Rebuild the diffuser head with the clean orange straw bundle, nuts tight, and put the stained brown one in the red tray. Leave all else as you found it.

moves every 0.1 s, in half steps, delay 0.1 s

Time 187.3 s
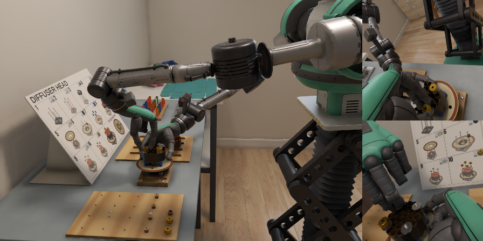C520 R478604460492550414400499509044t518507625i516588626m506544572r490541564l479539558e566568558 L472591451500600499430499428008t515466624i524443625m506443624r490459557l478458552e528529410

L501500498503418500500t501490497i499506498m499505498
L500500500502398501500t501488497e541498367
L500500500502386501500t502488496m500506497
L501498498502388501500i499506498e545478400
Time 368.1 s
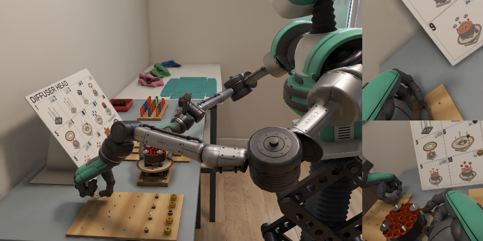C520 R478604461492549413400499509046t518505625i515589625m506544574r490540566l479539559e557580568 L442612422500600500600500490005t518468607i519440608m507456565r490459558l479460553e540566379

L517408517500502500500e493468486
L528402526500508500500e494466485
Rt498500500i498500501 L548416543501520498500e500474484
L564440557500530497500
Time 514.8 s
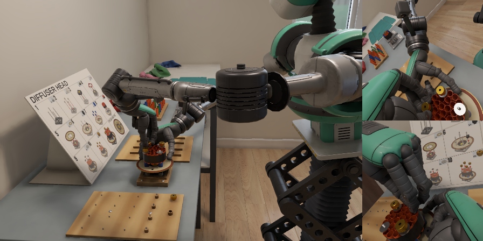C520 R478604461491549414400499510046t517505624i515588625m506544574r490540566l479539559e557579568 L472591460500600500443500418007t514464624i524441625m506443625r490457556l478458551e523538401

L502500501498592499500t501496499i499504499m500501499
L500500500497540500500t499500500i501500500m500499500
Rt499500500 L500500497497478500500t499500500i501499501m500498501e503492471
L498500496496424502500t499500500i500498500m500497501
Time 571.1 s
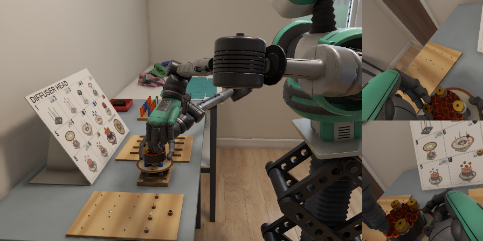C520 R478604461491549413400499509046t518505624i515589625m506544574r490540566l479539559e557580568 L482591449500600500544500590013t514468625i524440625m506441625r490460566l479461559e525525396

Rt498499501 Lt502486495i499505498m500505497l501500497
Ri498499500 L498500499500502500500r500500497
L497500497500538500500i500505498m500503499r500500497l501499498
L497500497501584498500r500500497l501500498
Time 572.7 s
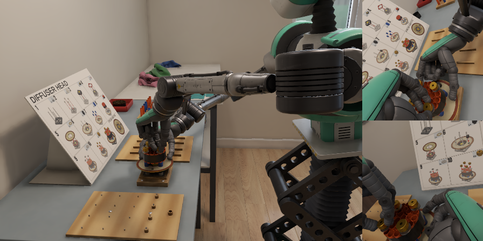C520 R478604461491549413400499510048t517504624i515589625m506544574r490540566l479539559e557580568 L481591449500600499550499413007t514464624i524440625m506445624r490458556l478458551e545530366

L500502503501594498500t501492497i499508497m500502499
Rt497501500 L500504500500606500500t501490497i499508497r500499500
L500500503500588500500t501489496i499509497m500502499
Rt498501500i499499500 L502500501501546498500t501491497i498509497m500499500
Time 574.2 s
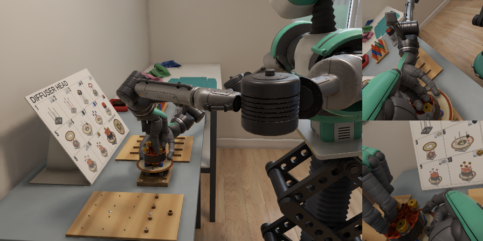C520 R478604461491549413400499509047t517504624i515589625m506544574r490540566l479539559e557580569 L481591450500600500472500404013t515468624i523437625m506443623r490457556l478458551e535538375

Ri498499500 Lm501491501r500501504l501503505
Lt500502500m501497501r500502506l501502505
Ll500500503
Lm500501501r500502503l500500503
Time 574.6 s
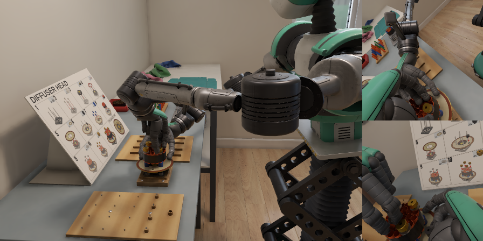C520 R478604461492549413400499509047t517505624i515589626m506544574r490540566l479539559e557580569 L481591450500600500473500404024t515472624i523434625m506433625r490459562l479461557e535538375

Ri498499499 Lr500500502
Lr500500502
hold
R500502503i498498500 L500482500
R501494508 L501452498500498500500t500501501i500499500m500499500
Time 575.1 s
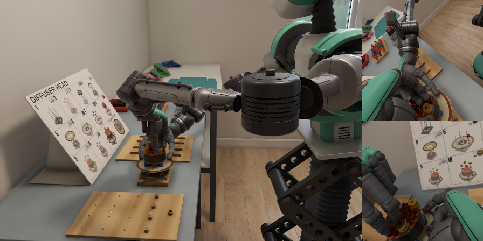C520 R478604461492549413400499509047t517505624i515589625m506544574r490540566l479539559e557580569 L481591450500600500473500404024t515472624i523434625m506434626r490459566l479461559e535538375

R502486523t499501500 L505436491500486500500t500507501i500493500m500493500
R506482539t499500500 L514442483500472500500t500512500i500488500m500488500e528472466
R508476562t499499500i501501500 L519458477500464500500t500516500i500484500m500484500e539474457
R514468580 L521470476500462500500t500513500i500488500
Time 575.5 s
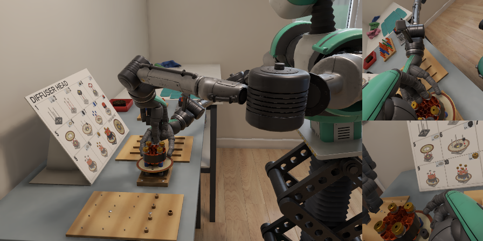C520 R478601467492550414400500510045t516506624i513587625m506544574r490540566l479539559e559575575 L483579447500600500486500401040t515480625i523425625m506425626r490459566l479461559e541533369

R522458589 L521476476500460500500t500508500
R530448585i501501500e546434570 L519476477500460500500
R538442579e550428565 L521476476500462500500
R542440572e555428559 L519478474500462500500
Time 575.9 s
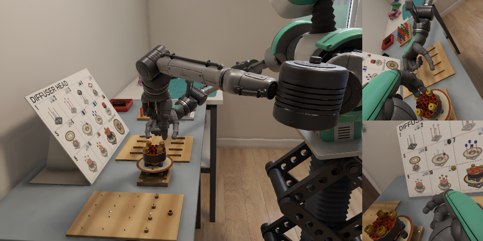C520 R483592484491550414400500510046t515505624i515589625m506544574r490540566l479539559e568563589 L487574442500600500514500401059t515490625i523416625m506416626r490459566l479461559e550531361

R539446562 L519480474500462500500
R531456547498500499500 L519478477500462500500
R520472530 L517482480501468498500
L511486483501476498500
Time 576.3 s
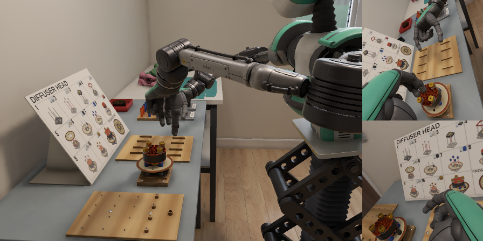C520 R490582496491550414401500510046t515505624i515589625m506544574r490540566l479539559e578553597 L491570437500600500540500408060t515491625i523416625m506416626r490459566l479461559e559530356

L506492490500484500500
R498500499
hold
hold
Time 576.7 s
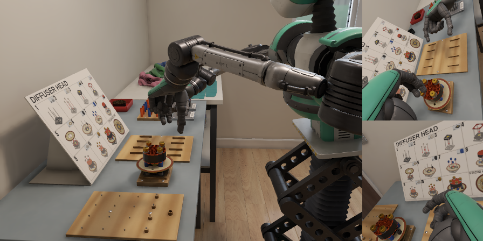C520 R490581497492550414400500510046t515505624i515589625m506544574r490540566l479539559e578552597 L492568435500600500549500413060t515491625i523416625m506416626r490459566l479461559e561530354

hold
hold
hold
R501500498 L501498498498500499500
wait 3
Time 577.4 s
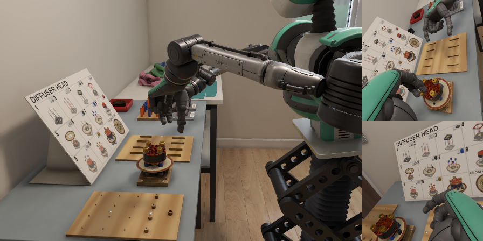C520 R491582497492550414400500510046t515505624i515589625m506544574r490540566l479539559e578552597 L493568435500600500549499413060t515491625i523416625m506416626r490459566l479461559e561530355

hold
hold
hold
L502500501
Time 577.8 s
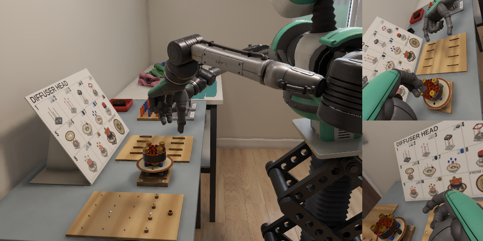C520 R491582497492550414400500510046t515505624i515589625m506544574r490540566l479539559e578552597 L493568435500600500549499413060t515491625i523416625m506416626r490459566l479461559e561530355

hold
hold
hold
hold
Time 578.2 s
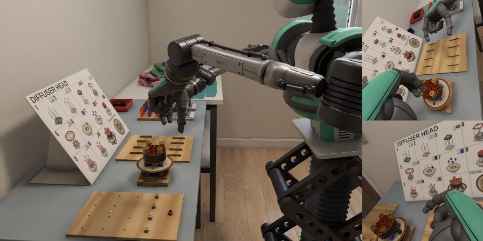C520 R491582497492550414400500510046t515505624i515589625m506544574r490540566l479539559e578552597 L493568435500600500549499413060t515491625i523416625m506416626r490459566l479461559e561530355

done
